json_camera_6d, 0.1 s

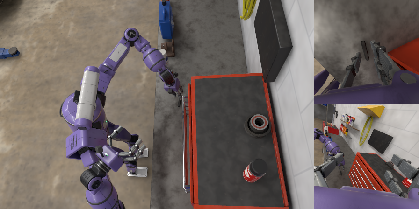R -108 132 1071, 64 -70 31, 72 42 -55, 128. L 149 -73 1758, 37 44 82, 91 2 -42, 36. Camera 2542, -16 -43 -89
{"right": {"position": [-0.108, 0.132, 1.071], "rotation": [-0.262, -0.576, -0.774, 0.720, 0.418, -0.554], "gripper": 0.128}, "left": {"position": [0.149, -0.073, 1.758], "rotation": [0.205, -0.897, 0.392, 0.907, 0.024, -0.421], "gripper": 0.036}}

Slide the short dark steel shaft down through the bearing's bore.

{"right": {"position": [-0.108, 0.132, 1.071], "rotation": [-0.262, -0.576, -0.775, 0.721, 0.418, -0.554], "gripper": 0.128}, "left": {"position": [0.156, -0.067, 1.784], "rotation": [0.193, -0.896, 0.401, 0.921, 0.024, -0.389], "gripper": 0.036}}
